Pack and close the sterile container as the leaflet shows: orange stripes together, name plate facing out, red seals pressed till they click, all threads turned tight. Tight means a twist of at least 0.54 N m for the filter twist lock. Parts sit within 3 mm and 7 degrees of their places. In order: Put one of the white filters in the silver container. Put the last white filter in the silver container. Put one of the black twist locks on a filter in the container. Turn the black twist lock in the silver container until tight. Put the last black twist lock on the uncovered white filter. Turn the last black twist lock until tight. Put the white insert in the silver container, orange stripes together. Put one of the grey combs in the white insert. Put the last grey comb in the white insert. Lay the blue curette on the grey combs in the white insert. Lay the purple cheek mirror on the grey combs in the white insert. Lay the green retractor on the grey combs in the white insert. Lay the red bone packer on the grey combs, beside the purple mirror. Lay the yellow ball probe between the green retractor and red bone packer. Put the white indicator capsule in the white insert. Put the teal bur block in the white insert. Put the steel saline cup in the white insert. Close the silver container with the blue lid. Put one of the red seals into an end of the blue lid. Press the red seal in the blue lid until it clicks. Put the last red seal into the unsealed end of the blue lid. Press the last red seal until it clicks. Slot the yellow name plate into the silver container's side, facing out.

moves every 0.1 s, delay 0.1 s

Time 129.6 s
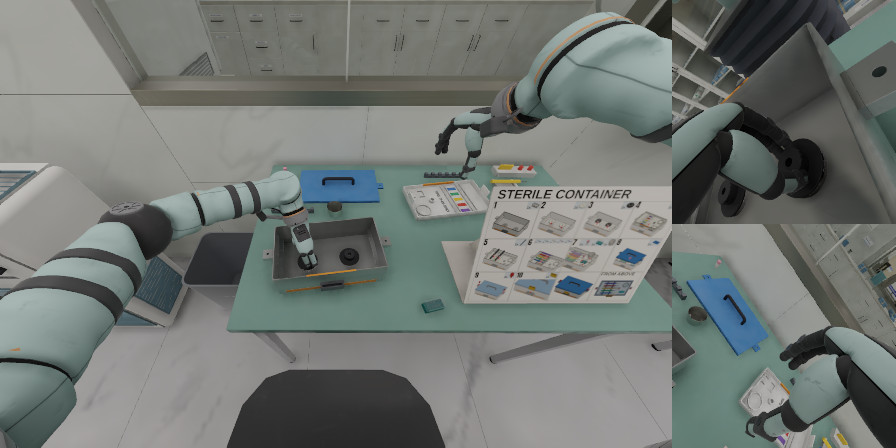C552 R555564338500600500477500597066t513500604i518579606m503579605e619533271 L479638327503600499459502591022t514479604i517444606m503444605e423571302 E500544

L499499501502542500500
L500499501502542500500
L500499500502541500500e525496503
L500498500502541500500
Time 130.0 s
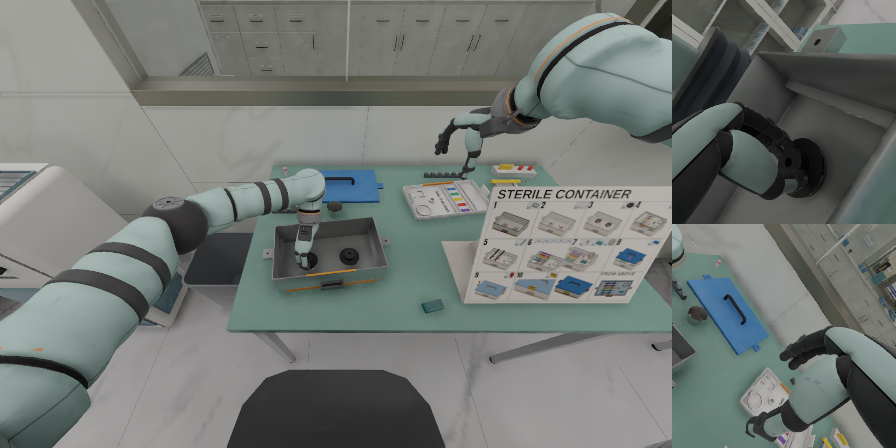C552 R555565338500600500477500597066t513500604i518579606m503579605e619533271 L479638328503600498522501598022t513479604i518444606m503444605e437570304 E500544

L500498500502542500500
L501499500502542500500
L501498500502541500500
L501498500502541499500
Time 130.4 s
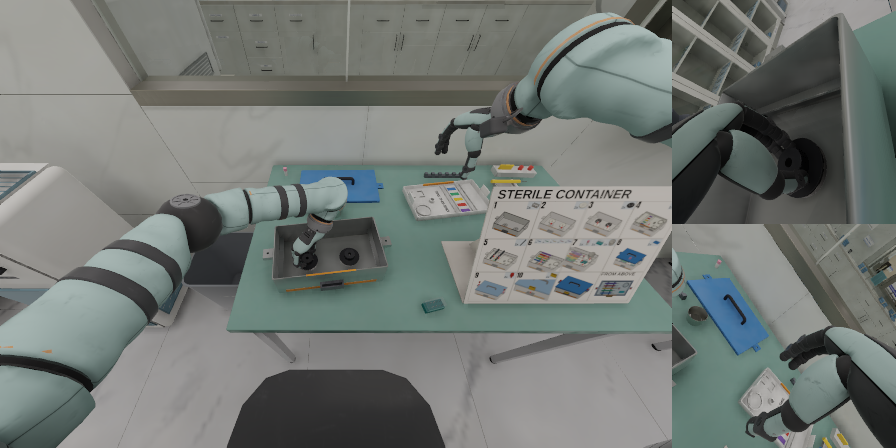C552 R555565338500600500477500597066t513500604i518579606m503579605e619533271 L479638328503600498575499566022t513479604i518444606m503444605e442570304 E500544

L501498500501529499500
L500498499501512500500
hold
hold
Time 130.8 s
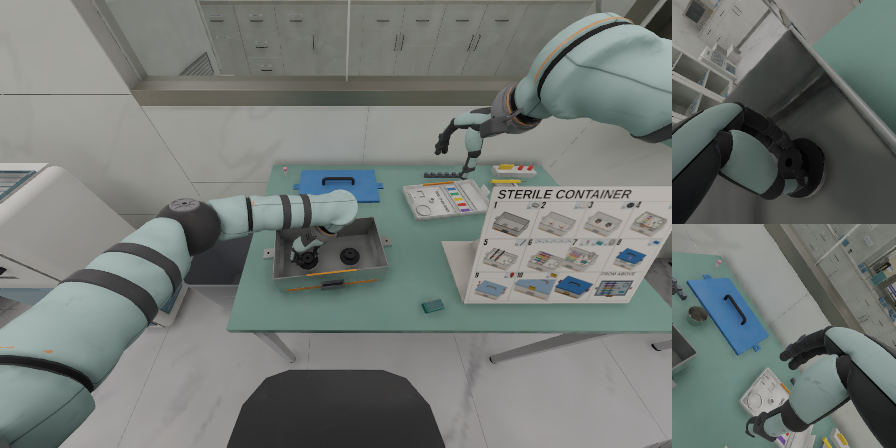C552 R555565338500600500477500597066t513500604i518579606m503579605e620533271 L480638329502600498595498530022t513479604i518445606m503444605e440571303 E500544

R496506496500494500500t500505500i500497500m500496500 Lt499486496i500511497m501506498
R492514494500488500500t500511500i500492500m500490500 Lt500497500i500503500m500501500
R488522492500482500500t500513500i500489500m500488500 Lt500501500i500499500m500499500
R485529490500476500500t500512500i500489500m500488500 Lt500501500i500499500m500499500
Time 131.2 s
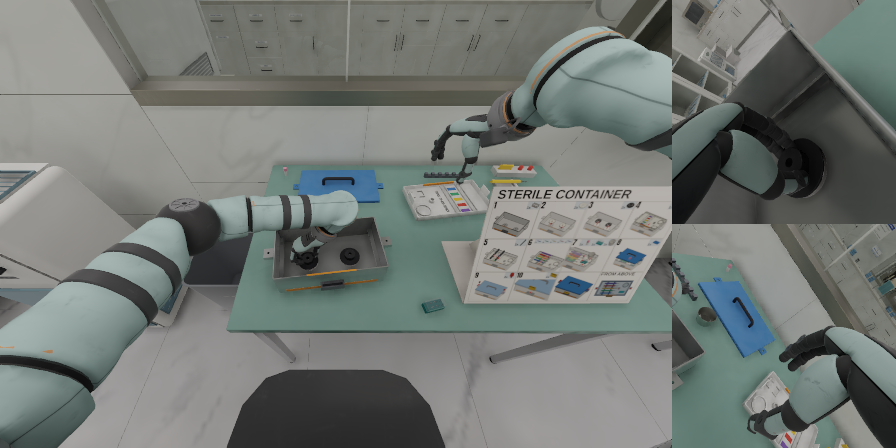C552 R554568337500600500468500595058t513505604i518575606m503574605e620535271 L479638329502600499595498530023t513480604i518444606m504443605e440571304 E500544

R484533488500473500500t500511500i500489500m500489500 Lt500501500i500498500m500498500
R484533488500473500500t500503500i500495500m500495500 L499499499500499500500t500502500i500498500m500498500
R483534488500472500500t500502500i500494500m500496500 L499499497500490501500t500506499i500492499m500493499
R483534488500472500500t500503500 L499500495501479502500t500510500i500488499m500489500
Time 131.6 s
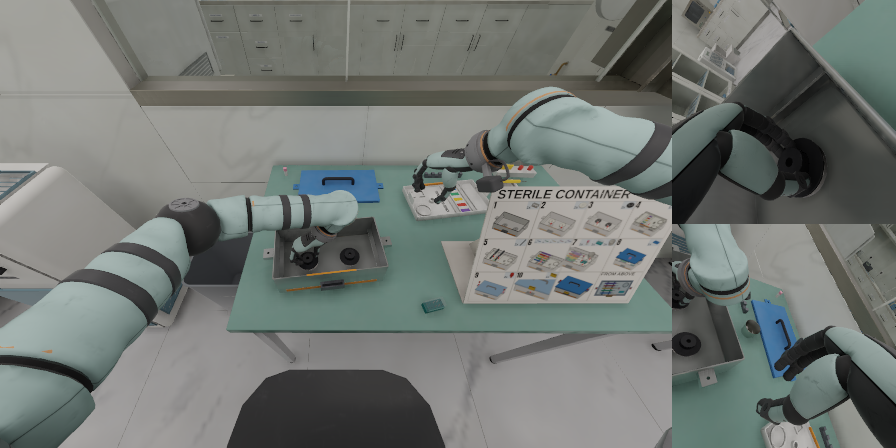C552 R547583332501600500434501575032t513517604i518563606m503561605e621544271 L479638329502600499595498530028t513482605i518441606m504441605e440571303 E500544

R483533488500472500500t500505499i499494499 L499500496501467502500t499514500i500484499m500485500
R483534489500472500500t500501500i500499500 L499499498500458501500t499515500i500483500m500484500
R483534489500472500500t500504499i500497499m500498499 L500499499500455500500i500489500
R484533488500473500500t500500501i500501500m500499500 L500498499500454499500t500506500
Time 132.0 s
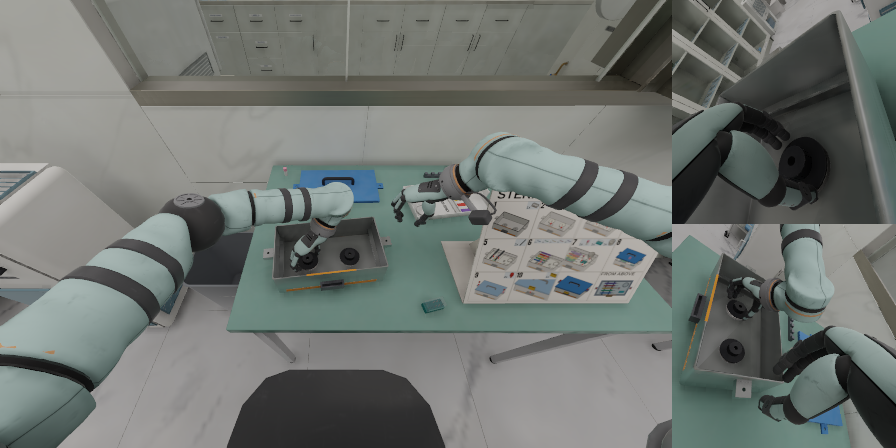C552 R539599328501600500409501541025t513520604i518557605m503559605e618556275 L479638328500600500571500571058t513495605i518424605m504425605e442569304 E500544

R484532488500474500500 L499498499500453499500i500499500m500499500
R485529489500476500500 L499498499500454500500
R489522492500481500500 L499498499500454500500i500501500
R492516494501487500500 L500499499500454499500
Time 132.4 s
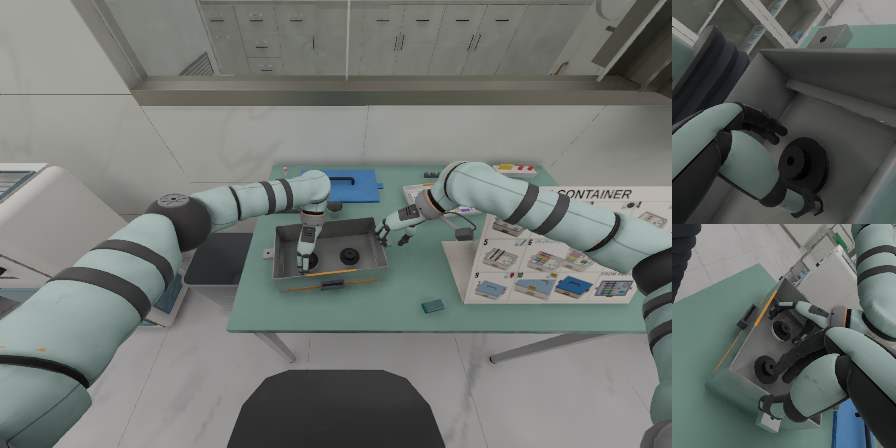C552 R533613323500600500400500502025t513520605i518558605m503558605e612568279 L480638327499600500507500600069t512502605i518419605m503420605e436569304 E500544

R495515496501493500500 L500499499500454499500
R499516498 L499499499500454499500e462501491
R500515499 L499499500500454499500
R500512499t500504499i500498500m500497500 L499499500500454499500
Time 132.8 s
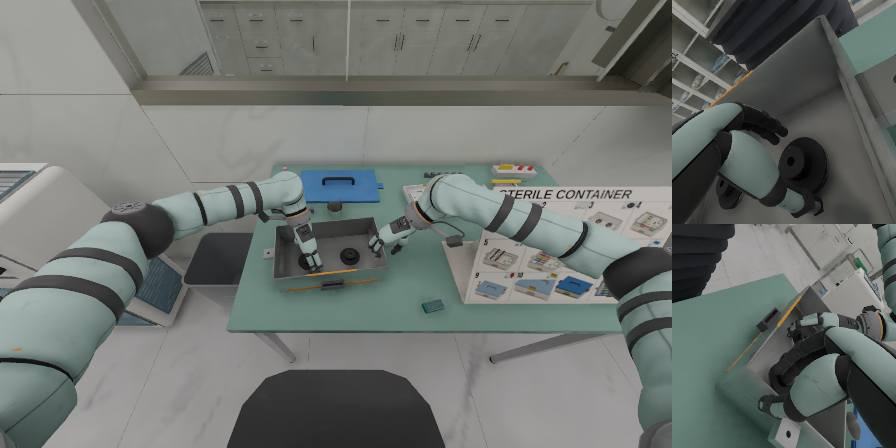C552 R531621322500600500401500489025t513520605i518558605m503558605e609573280 L480638328500600500440500580069t512502605i518420605m503420605e420570301 E500544

R500507499t500507499i500495500m500495500 L499498499500453499500
Rt500506500 L499498499501453500500e469489488
Rt500504500i500495500m500495500 L499499499501454500500
Rt500504500i500495500m500495500 L499499499501455500500
